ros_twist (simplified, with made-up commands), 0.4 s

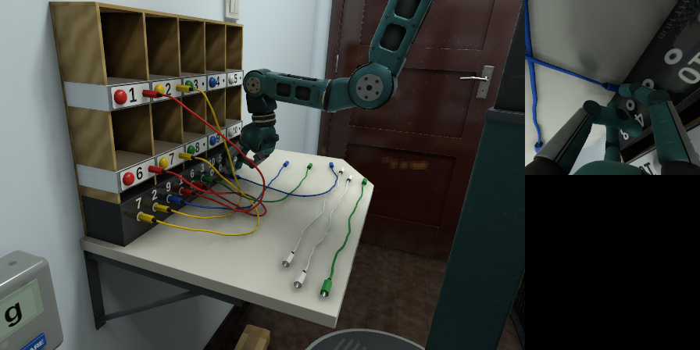R 476 94 31, 51 9 -85, 82 23 52, 30, tips 0 30 107, 17 10 152, -17 10 152. Base. Camera -150 751 353, 60 -72 -35, -76 -65 4

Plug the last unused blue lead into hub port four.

twist: {linear: {x: -0.006, y: 0.000, z: -0.048}, angular: {x: 0.06, y: 0.04, z: -0.04}}
gripper: {position: 0.030}
thumb: {thumb_x: 0.000, thumb_y: 0.000, thumb_z: 0.000}
index: {index_x: 0.000, index_y: 0.000, index_z: 0.000}
middle: {middle_x: 0.000, middle_y: 0.000, middle_z: 0.000}
cmd_vel: {linear: {x: 0.000, y: 0.000}, angular: {z: 0.000}}
